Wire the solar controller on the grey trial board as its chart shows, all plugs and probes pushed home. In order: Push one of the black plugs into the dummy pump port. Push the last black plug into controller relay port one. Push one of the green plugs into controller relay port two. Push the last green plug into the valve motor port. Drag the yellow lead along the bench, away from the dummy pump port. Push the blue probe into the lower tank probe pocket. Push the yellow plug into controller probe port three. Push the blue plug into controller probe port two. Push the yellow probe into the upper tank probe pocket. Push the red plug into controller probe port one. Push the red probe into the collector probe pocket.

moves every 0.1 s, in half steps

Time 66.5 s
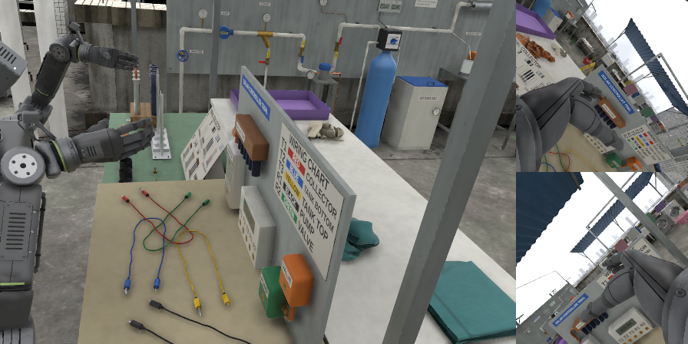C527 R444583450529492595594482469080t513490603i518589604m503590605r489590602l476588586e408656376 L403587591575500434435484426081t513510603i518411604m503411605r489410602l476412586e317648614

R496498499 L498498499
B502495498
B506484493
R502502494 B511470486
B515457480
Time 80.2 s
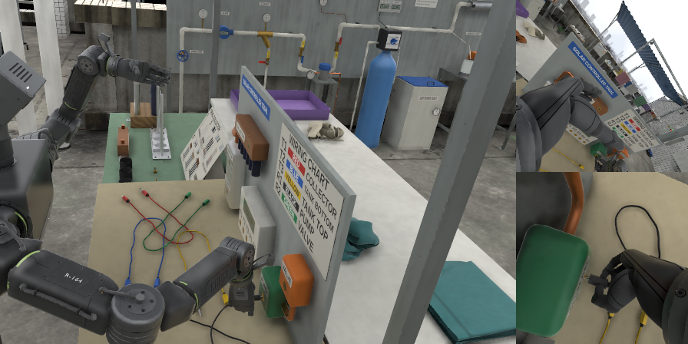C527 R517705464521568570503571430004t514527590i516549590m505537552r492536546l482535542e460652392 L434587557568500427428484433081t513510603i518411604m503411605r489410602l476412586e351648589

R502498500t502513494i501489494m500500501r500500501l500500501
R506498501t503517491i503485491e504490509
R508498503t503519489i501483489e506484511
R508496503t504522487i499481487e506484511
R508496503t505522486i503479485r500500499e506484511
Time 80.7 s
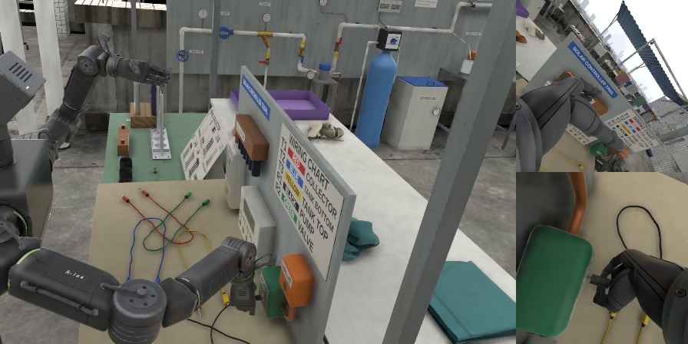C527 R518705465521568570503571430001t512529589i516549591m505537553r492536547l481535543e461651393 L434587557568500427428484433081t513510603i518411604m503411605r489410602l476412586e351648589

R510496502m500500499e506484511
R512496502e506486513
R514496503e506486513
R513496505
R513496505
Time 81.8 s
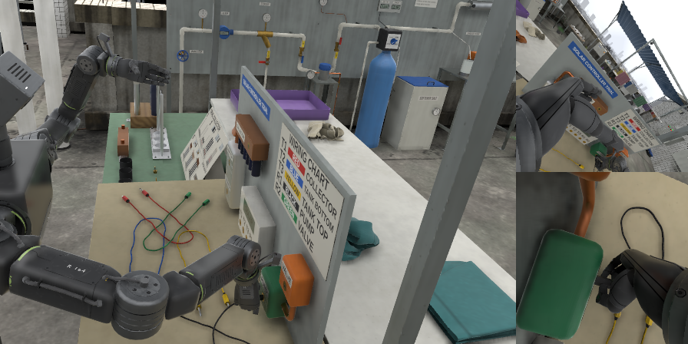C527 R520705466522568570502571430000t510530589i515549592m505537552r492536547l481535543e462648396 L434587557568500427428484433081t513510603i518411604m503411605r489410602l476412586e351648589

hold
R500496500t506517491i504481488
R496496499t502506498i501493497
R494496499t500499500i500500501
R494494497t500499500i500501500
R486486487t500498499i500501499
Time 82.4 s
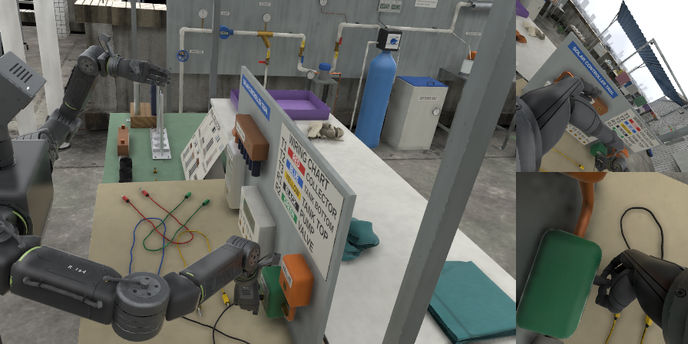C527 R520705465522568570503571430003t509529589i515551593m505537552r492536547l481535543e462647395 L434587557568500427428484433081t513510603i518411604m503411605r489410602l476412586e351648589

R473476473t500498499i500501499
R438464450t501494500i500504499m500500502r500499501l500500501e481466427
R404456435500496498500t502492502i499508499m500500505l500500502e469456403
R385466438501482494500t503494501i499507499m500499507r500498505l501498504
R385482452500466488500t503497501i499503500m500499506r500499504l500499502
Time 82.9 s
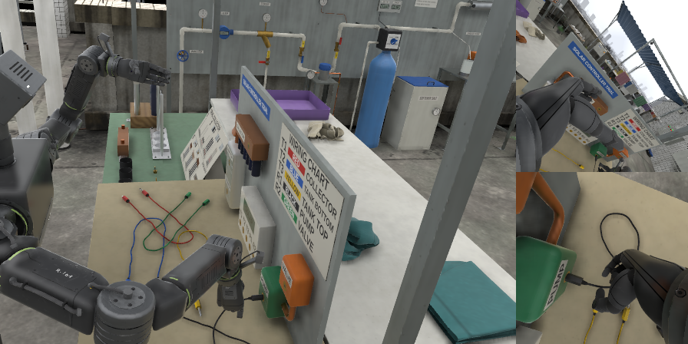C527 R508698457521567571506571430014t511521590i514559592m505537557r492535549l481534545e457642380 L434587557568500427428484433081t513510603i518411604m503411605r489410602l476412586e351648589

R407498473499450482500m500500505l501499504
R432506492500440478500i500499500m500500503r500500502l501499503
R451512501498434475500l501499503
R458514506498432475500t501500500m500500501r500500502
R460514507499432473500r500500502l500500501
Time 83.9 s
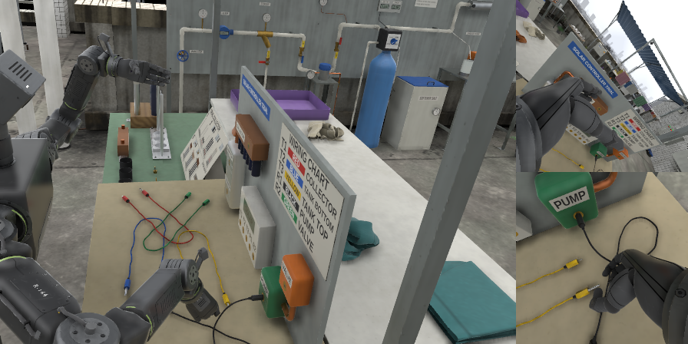C527 R484702456479568570577555469014t514521590i514559592m505537562r492534555l482533550e447644364 L434587557568500427428484433081t513510603i518411604m503411605r489410602l476412586e351648589

R462512509501434474500
R462514509499434473500
R461514511499432471500
R461514511501432472500
R461512511501432474500
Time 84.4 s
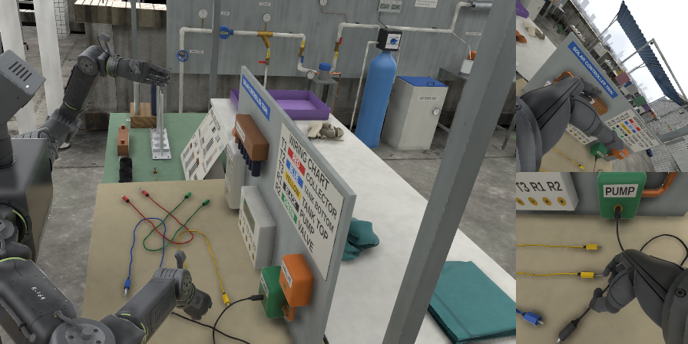C527 R476706458462574556592539510014t514521590i514559592m505537562r492534555l482533550e446645362 L434587557568500427428484433081t513510603i518411604m503411605r489410602l476412586e351648589

R459512511501434474500
R459512513501434474500
R459512513501434472500e510496512
R459512513499432471500
R461512511499434473500
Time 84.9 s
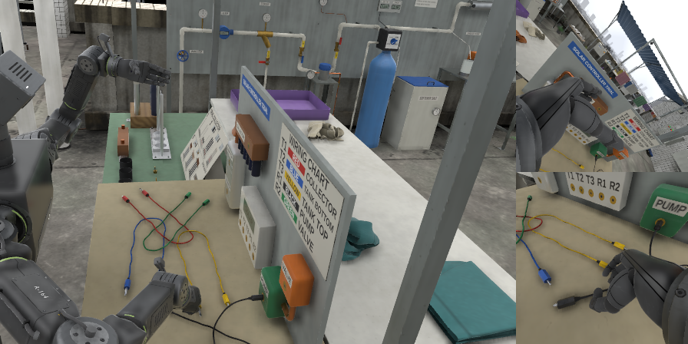C527 R468709460456582536582522552014t514521590i514559592m505537562r492534555l482533550e447645364 L434587557568500427428484433081t513510603i518411604m503411605r489410602l476412586e351648589

R464510510500442478500
R470508507499452482500
R477506506501464486500
R483504503500474490500
hold
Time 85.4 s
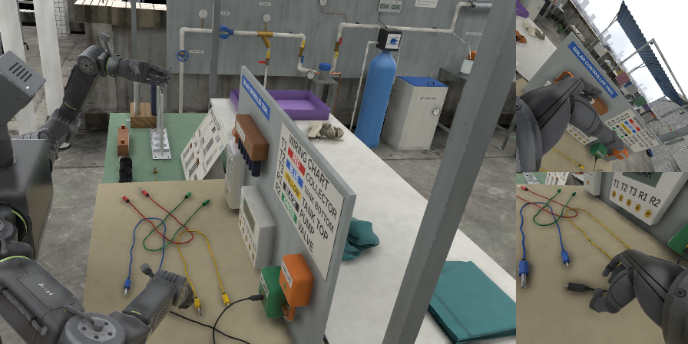C527 R463711462457588521563512576014t514521590i514559592m505537562r492534555l482533550e449645366 L434587557568500427428484433081t513510603i518411604m503411605r489410602l476412586e351648589

hold
hold
hold
hold
R487508504
R473516511500498498500
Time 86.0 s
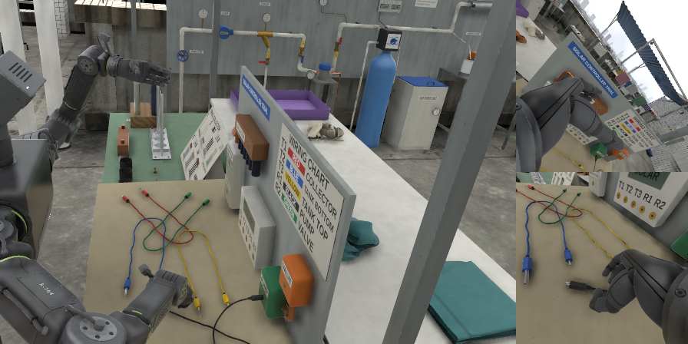C527 R462711462458588520561512578014t514521590i514559592m505537562r492534555l482533550e449645366 L434587557568500427428484433081t513510603i518411604m503411605r489410602l476412586e351648589

R460528517
R454534520502496498500
R463536515
R476534510
R489526504500500500500
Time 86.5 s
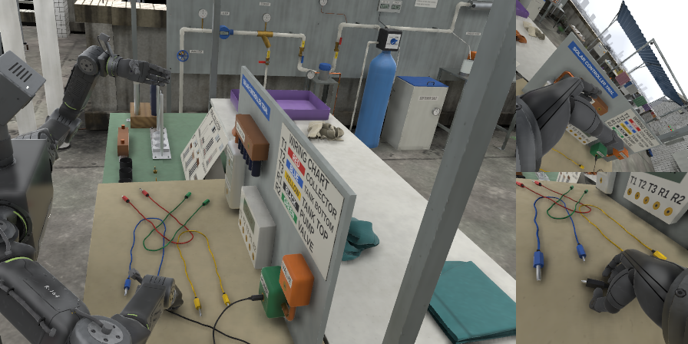C527 R455718465458589520560511579014t514521590i514559592m505537562r492534555l482533550e450650369 L434587557568500427428484433081t513510603i518411604m503411605r489410602l476412586e351648589

R496518501
hold
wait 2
Rt500502500i500498501
Rt500505500i500496501
hold
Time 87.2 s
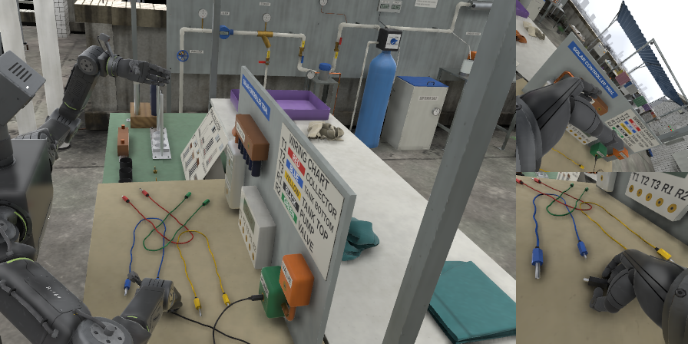C527 R454720466458589520560511579012t514522590i514557591m505537562r492534555l482533550e450651369 L434587557568500427428484433081t513510603i518411604m503411605r489410602l476412586e351648589

Ri500496500
Ri500495500
Rt500501500
Rt500502500i500496500
Rt500501499i500498499
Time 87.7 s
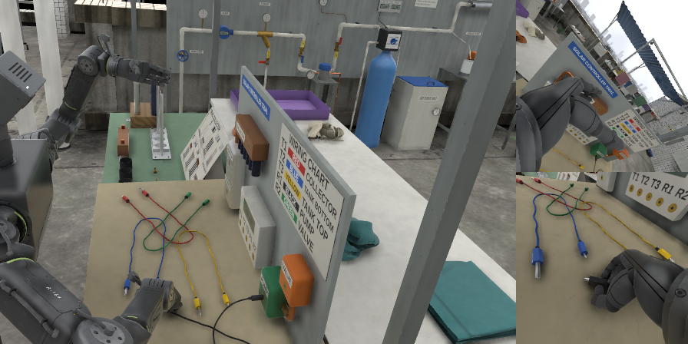C527 R454720466458589520560511579006t514526590i515552591m505536562r492534555l482533550e450651369 L434587557568500427428484433081t513510603i518411604m503411605r489410602l476412586e351648589

Rt501507496i501492496m500500498r500500498l500500498
Rt502514493i503487492m500500497
R498498498t502515493i503486492r500500497l501500498
R498488498t501509496i501492497m500500497l501501498
R500474500t501506497i501494498r500500498
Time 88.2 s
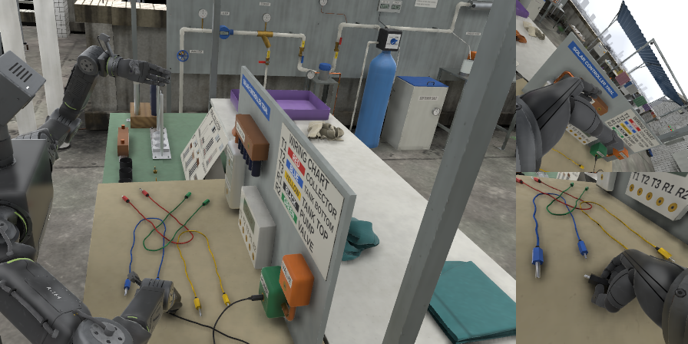C527 R454720466458589519560511579003t515527590i515549590m505536559r492534553l483533548e450651369 L434587557568500427428484433081t513510603i518411604m503411605r489410602l476412586e351648589

R503460505499508504500m500500497r500500498l500500498e503480496
R510452510501518508500r500500498l500500498e504480501
R521458520501534514500m500500497r500500498e507488507
R531468530501548518500
R536478537500558522500m500500498r500500498l500501498
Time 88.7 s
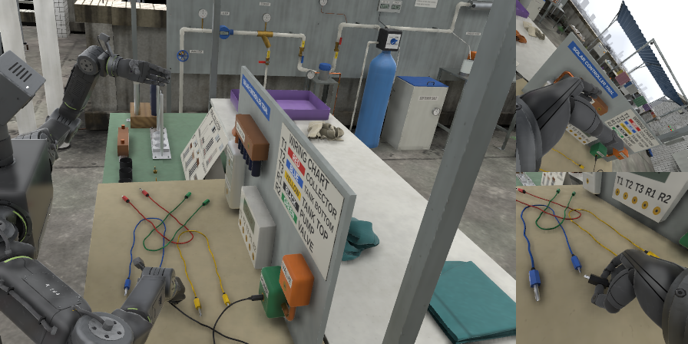C527 R457712469456586526571515569003t515527590i515549590m505537554r492534550l482533545e451648370 L434587557568500427428484433081t513510603i518411604m503411605r489410602l476412586e351648589

R539482540500564524500t501509496i502493496m500501499
R539484540501566527500t501511495i502491495m500501499r500501498
R539484540501566527500t501512494i502489494l500501499
R539486540502566525500t501514493i501488494
R539486540502566525500t502515492i502487493r499501499
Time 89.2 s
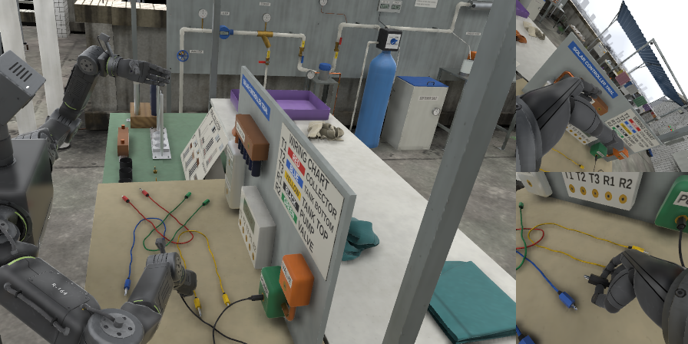C527 R466708478457578546590531532003t515527590i516549590m505537553r492535548l482535543e454652376 L434587557568500427428484433081t513510603i518411604m503411605r489410602l476412586e351648589

R539484540502566525500t502516492i502486492
R537484539502566525500t503517491i502485491
R537484541502566525500r500501500e522508557
R537484541500566524500
R537484541499566526500
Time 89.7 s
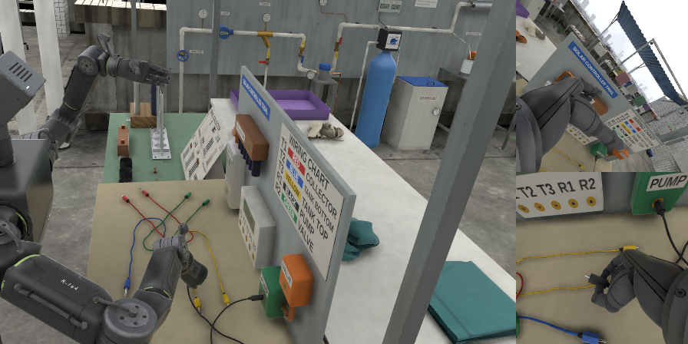C527 R474705487469571564588547490003t515528590i515549591m505538553r491536547l482535543e458655386 L434587557568500427428484433081t513510603i518411604m503411605r489410602l476412586e351648589

R537482541499566526500
R535484541501564527500
R535484541502564525500e517492572
R535484543502564525500e519472573
R535482543500566524500e520454579
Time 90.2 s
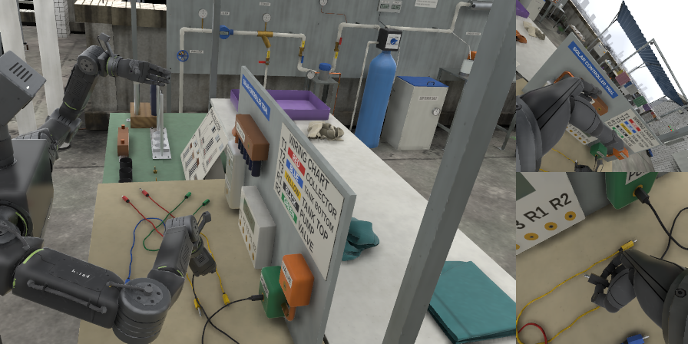C527 R483702496488566574564562455003t515528590i515549591m505538553r492536547l482535543e461654400 L434587557568500427428484433081t513510603i518411604m503411605r489410602l476412586e351648589

R535482543500566524500e518442581
R535482543500566524500e513440584
R537482541500566524500e507444585
R537482541500564524500e500450586
R542490538500554522500e495466580
